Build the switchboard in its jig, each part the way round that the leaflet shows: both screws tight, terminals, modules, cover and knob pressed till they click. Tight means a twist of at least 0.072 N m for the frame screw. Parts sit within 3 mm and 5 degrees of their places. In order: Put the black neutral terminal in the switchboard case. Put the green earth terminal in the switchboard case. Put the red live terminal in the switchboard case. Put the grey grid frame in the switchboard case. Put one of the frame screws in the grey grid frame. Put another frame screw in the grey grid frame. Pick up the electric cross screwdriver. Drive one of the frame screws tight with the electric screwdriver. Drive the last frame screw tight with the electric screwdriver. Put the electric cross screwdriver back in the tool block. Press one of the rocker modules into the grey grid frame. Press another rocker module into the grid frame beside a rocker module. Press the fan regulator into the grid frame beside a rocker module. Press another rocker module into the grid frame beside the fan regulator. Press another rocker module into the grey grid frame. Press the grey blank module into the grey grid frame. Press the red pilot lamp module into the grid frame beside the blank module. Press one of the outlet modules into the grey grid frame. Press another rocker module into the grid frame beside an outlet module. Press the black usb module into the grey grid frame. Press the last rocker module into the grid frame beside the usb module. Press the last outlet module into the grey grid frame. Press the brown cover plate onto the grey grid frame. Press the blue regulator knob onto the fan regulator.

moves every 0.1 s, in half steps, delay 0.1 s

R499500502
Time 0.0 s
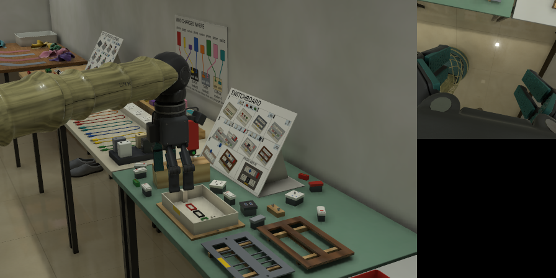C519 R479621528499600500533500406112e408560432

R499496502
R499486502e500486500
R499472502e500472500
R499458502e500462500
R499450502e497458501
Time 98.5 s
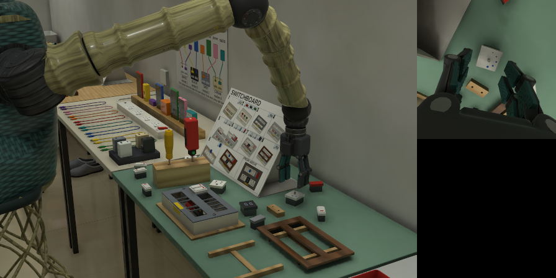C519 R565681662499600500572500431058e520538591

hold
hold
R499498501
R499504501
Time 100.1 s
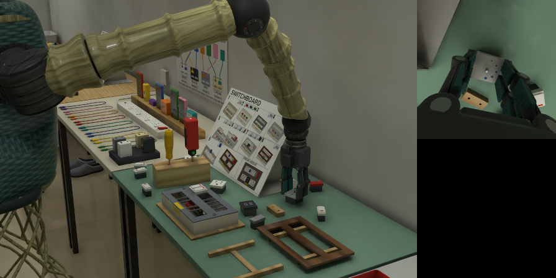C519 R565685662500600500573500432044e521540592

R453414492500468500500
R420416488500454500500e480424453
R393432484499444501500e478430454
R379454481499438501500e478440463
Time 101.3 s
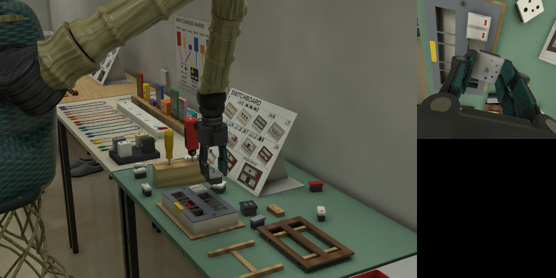C519 R497668651501600500591499540044e509510587

R479538498500490503500
R493524498
hold
hold
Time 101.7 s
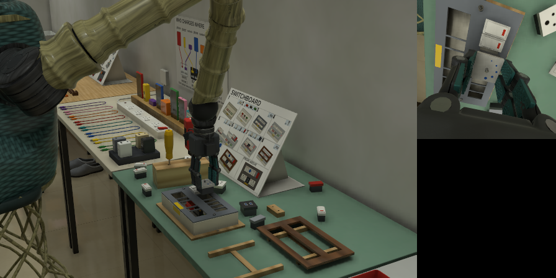C519 R495673651500600500590500544044e510513591

hold
hold
R500504503500498500500
R500506503
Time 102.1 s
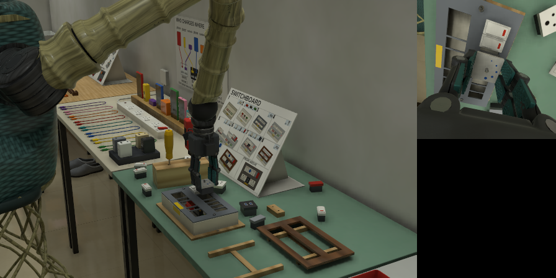C519 R495674651500600500589500545044e510513591

R499508501
R499510501
R499510501
R500508500
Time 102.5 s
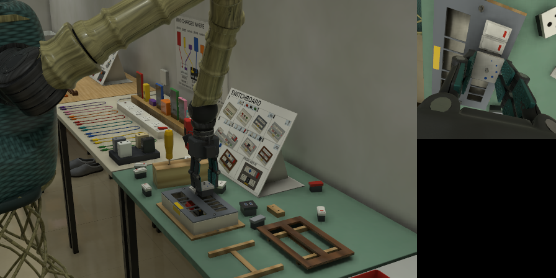C519 R494676651500600500589500545044e510514593

R500508500
R500510500
R499510501
R499510501e506510503
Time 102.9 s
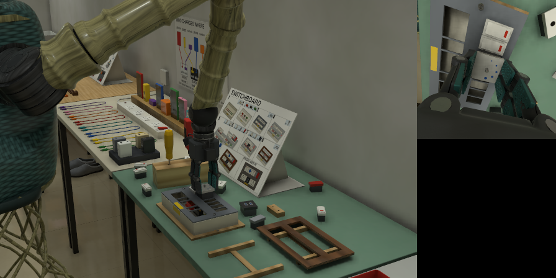C519 R495678651500600500589500545044e511516595

R499510501
R500510500
R500508500
R499508501
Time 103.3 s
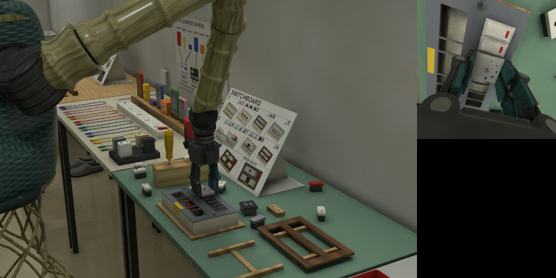C519 R495680651500600500589500545044e512517595

R497510500
R497510500
R499510501
R499510501
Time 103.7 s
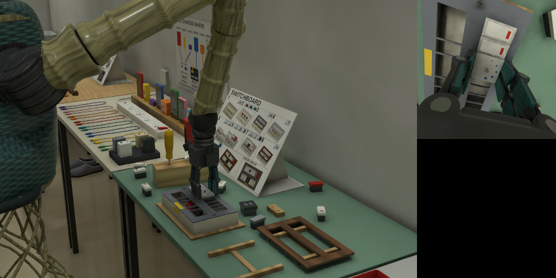C519 R495682651500600500589500545044e512519597

R500510500
R500516500
R500520500
R499522501
